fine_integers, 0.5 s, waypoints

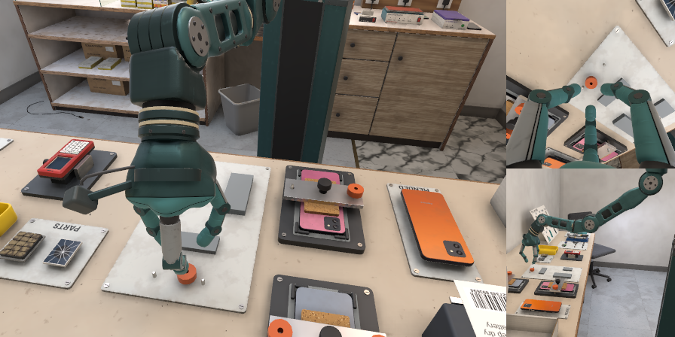R 671 91 875, 0 0 -100, -89 -45 0, 37, tips 0 -27 153, 24 14 153, -23 13 152. Base. Camera 891 276 1208, -74 -31 -60, -41 91 3
67069,9149,87494,-26760,16399,42,3705,0,-2670,15280,2353,1359,15288,-2304,1330,15231,0,0,0

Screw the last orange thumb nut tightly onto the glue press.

67020,9026,82142,-26757,16403,34,3757,0,-2668,15285,2387,1372,15282,-2252,1269,15227,-18,-1,-4
